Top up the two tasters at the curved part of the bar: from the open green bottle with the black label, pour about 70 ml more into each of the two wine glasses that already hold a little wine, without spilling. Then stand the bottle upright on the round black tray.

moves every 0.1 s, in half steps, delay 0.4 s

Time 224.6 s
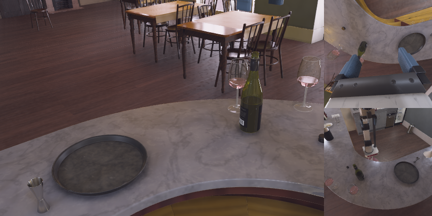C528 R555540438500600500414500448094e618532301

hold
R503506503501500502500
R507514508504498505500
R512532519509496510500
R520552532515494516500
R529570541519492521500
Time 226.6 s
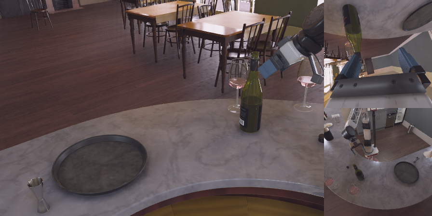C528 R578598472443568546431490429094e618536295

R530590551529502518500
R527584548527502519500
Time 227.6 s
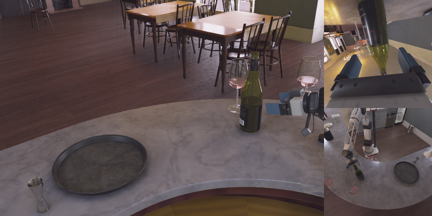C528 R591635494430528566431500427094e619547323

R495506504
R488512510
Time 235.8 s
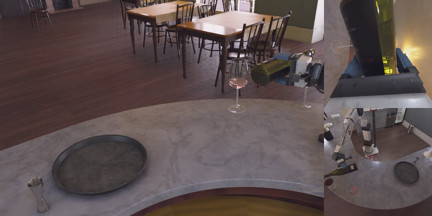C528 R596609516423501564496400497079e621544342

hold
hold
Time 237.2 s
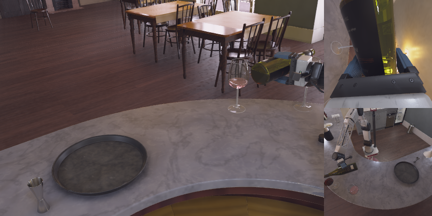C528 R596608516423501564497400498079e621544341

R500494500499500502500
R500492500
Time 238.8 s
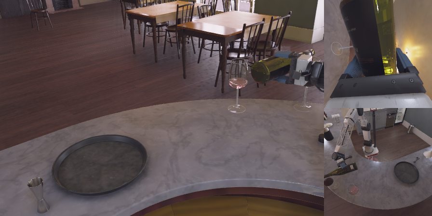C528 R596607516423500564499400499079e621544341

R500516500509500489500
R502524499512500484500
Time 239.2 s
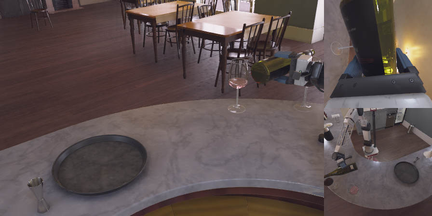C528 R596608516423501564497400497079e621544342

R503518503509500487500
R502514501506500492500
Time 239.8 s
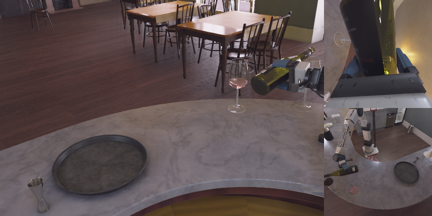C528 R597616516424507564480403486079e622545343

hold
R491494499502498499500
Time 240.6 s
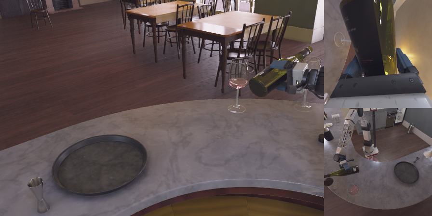C528 R592616515423507563479403485079e621545343

R399490478502486499500
R400492480500486500500
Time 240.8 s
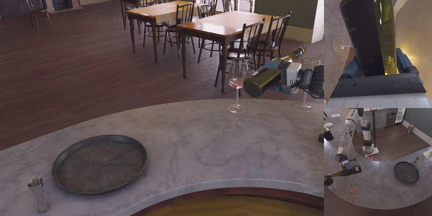C528 R584615514421507560479404484079e619545342

R401494482500486500500
R400496487501486502500e479496515
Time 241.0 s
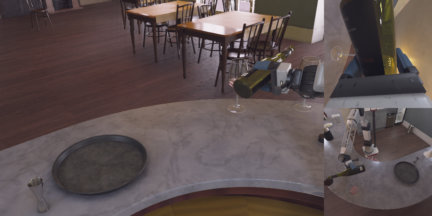C528 R574614511418507557480404483079e617545341

R402498492501486502500
R416506505499488502500
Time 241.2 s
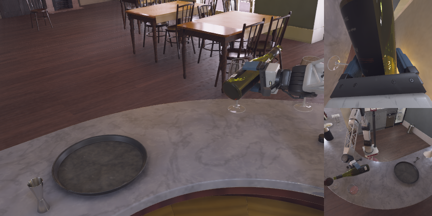C528 R563613509415507553480404481079e615545341

R433510514497490503500
R457510515497492503500
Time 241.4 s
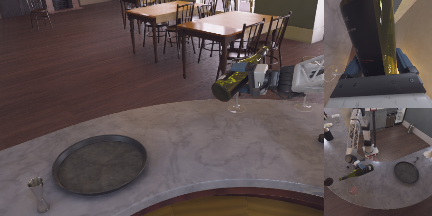C528 R552613508413507548481404480079e613545342

R477508513
R492502507501498502500
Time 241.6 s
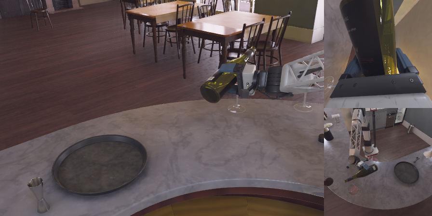C528 R543614508411507544483404480079e611545346

hold
hold
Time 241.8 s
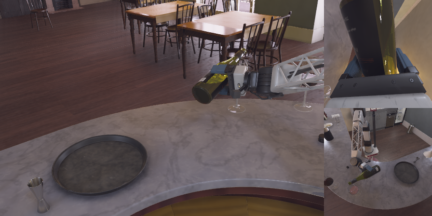C528 R537616510409507541484403481079e609546349

hold
R500496500
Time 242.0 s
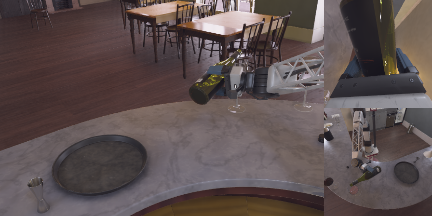C528 R536616510409507541484403481079e608547351

hold
hold
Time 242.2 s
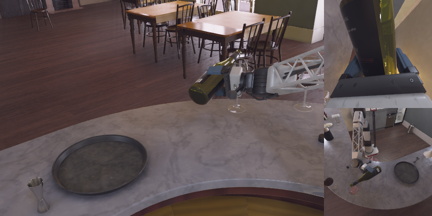C528 R536616510409506540485403481079e608547351

hold
R500494500497500503500
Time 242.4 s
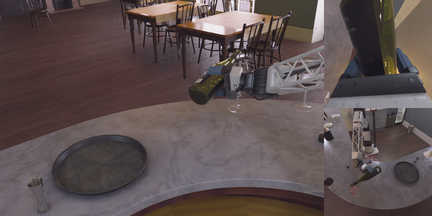C528 R536616510409506540485403480079e608547351

R500490500495500504500
R499486498494500506500
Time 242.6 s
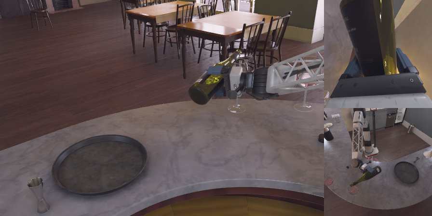C528 R536616510409506540484403480079e608547351

R497484497494500506500
R497484497492500509500
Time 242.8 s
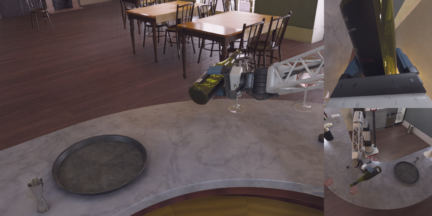C528 R536616510409506540485403481079e608547351

R499484498492500509500
R500484500492500509500
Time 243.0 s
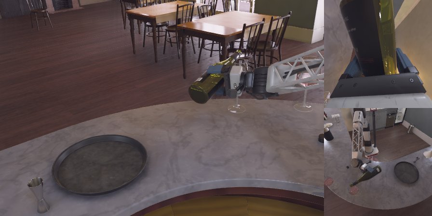C528 R536615510409506540487402484079e608547351

R500482500494500506500
R499482498494500506500
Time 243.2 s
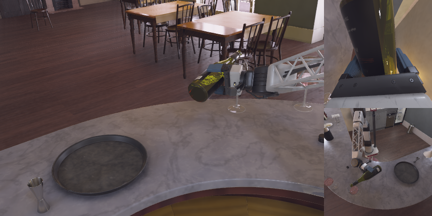C528 R535613510409505540489401487079e608546350

R499482498495500506500
R500486500495500506500
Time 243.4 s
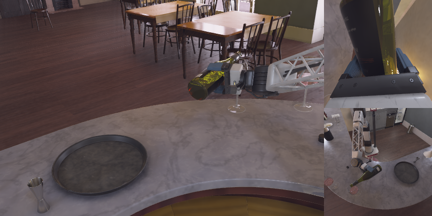C528 R536612510408503540492401490079e608546350

R500486500497500503500
R500488500497500503500
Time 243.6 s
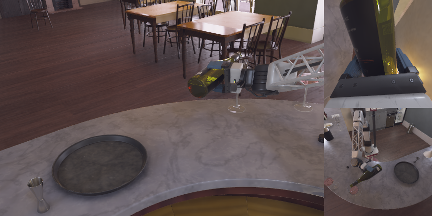C528 R535611510408503540494400493079e609546349

R500488500497500503500
R500492500497500503500
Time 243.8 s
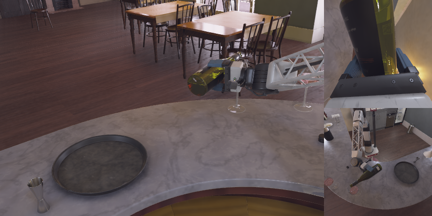C528 R535610510408502540496400495079e609546349

R500492500499500502500
R500492500499500502500
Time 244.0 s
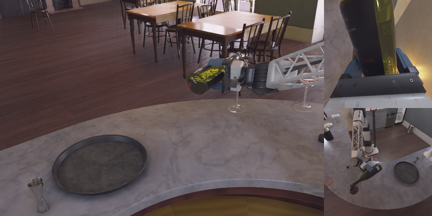C528 R535608510408501540497400496079e609546349

hold
R500494500501500502500
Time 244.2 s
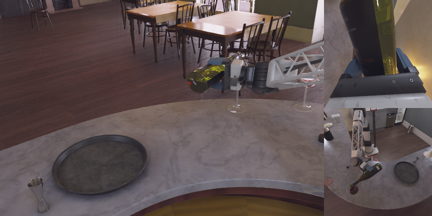C528 R535608510408501540498400498079e609545349

hold
hold
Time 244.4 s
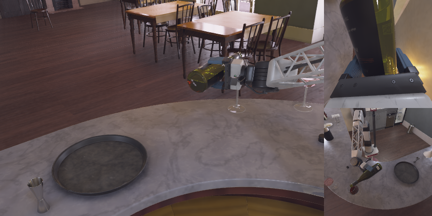C528 R535607510408501540498400498079e609545349

R500496500
hold
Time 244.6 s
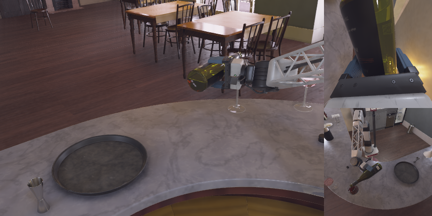C528 R535607510408500540499400498079e609545349

hold
R500494500499500502500
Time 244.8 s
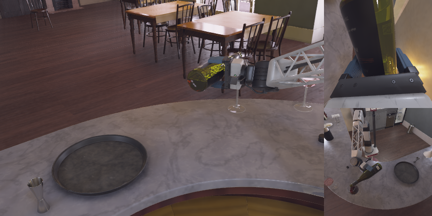C528 R535607510408500540499400498079e609545349

R500492500
hold
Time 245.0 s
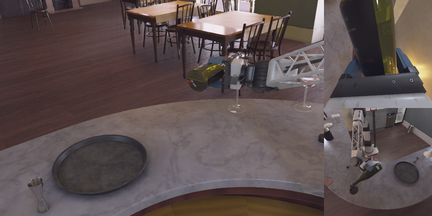C528 R535607510408500540499400498079e609545349

hold
hold
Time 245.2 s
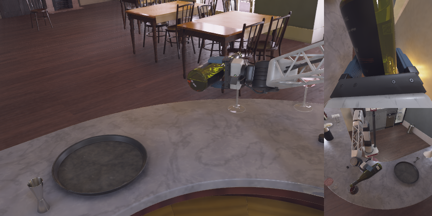C528 R535607510408500540499400499079e609545349

hold
hold
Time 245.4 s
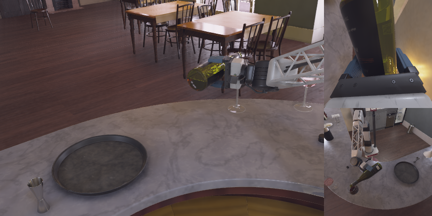C528 R535606510408500540500400499079e609545349

R500494500499500502500
hold
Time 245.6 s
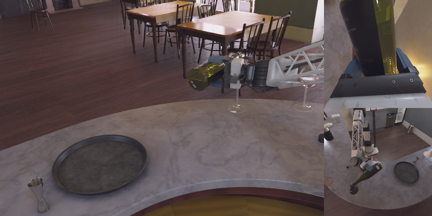C528 R535607510408500540500400499079e609545349

R500494500
R500494500500500500500
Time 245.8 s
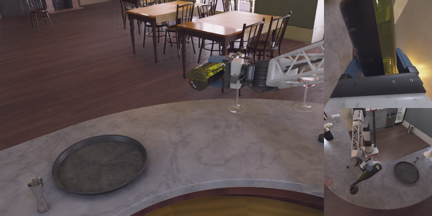C528 R535607510408500540500400499079e609545349

hold
hold
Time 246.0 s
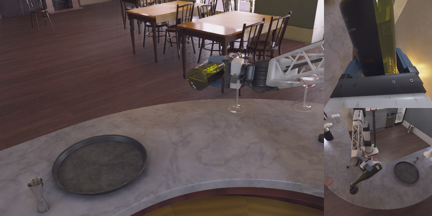C528 R535606510408499540501400500079e609545349

hold
hold
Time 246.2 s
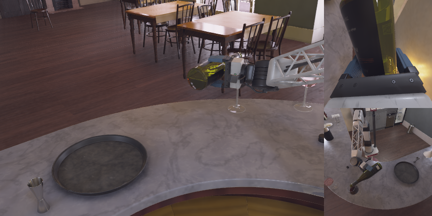C528 R535606510408500540501400500079e609545349

hold
hold
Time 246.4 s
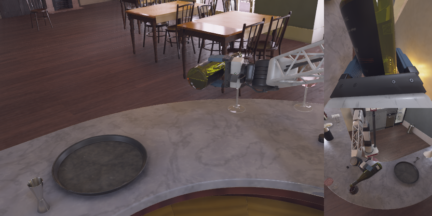C528 R535606510408500540500400501079e609545348

hold
hold
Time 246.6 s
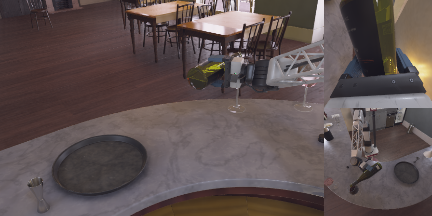C528 R535606510408500540500400501079e609545348

hold
hold
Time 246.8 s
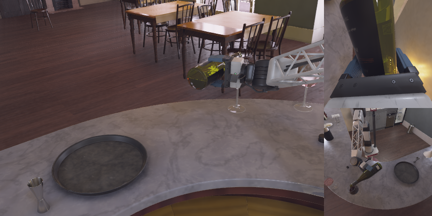C528 R535606510408500540500400501079e609545348

R500502500504500499500
R500510500507500496500
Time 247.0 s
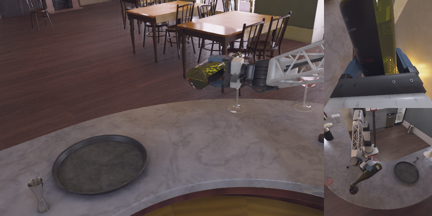C528 R535606510408500540500400501079e609545348

R500518500512500490500
R500522500515500489500
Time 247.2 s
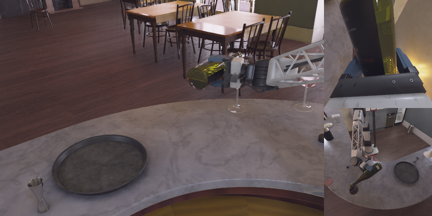C528 R535606510408500540500400501079e609545348

R500524500517500488500
R502524501515500487500
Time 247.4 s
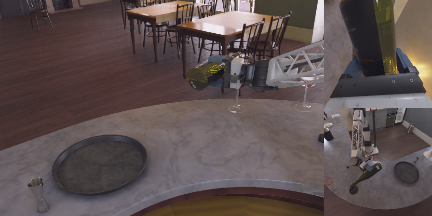C528 R535607510408500540499400498079e609545349

R502518501512500490500
R502512501508500493500
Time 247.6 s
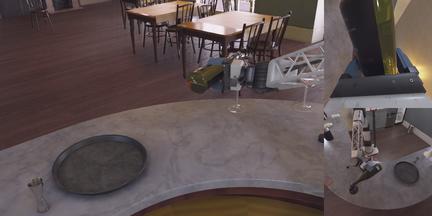C528 R535610510408502540494400493079e609546349

R501506502
hold
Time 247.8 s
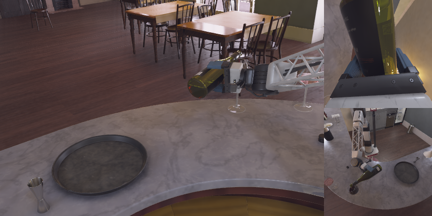C528 R536613510409505540489401487079e608546350

hold
hold
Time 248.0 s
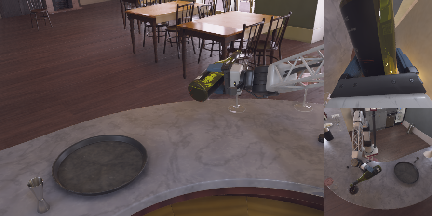C528 R536615510409506540486402483079e608547350

R489498493504498499500
R475500487510496497500
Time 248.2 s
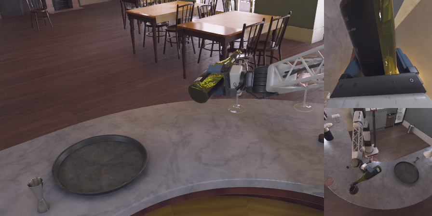C528 R536615511409506540486402483079e608547351

R454504479515494493500
R434506468520494492500
